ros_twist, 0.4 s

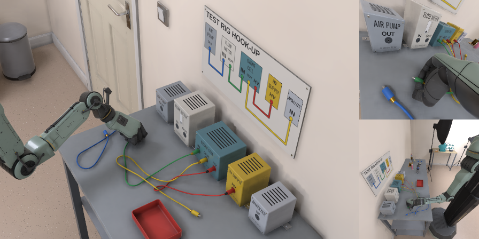R 612 37 -3, 22 14 -97, 53 -85 0, 5, tips 23 38 128, 24 72 131, 8 52 89, -14 48 80. Base. Camera -99 -1202 1366, 45 59 -67, 80 -60 1

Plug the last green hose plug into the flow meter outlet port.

twist: {linear: {x: 0.000, y: 0.000, z: 0.000}, angular: {x: 0.00, y: 0.00, z: 0.00}}
gripper: {position: 0.000}
thumb: {thumb_x: 0.000, thumb_y: 0.013, thumb_z: -0.005}
index: {index_x: 0.002, index_y: -0.013, index_z: -0.007}
middle: {middle_x: 0.000, middle_y: 0.000, middle_z: -0.003}
ring: {ring_x: 0.000, ring_y: 0.000, ring_z: -0.003}
cmd_vel: {linear: {x: 0.000, y: 0.000}, angular: {z: 0.000}}
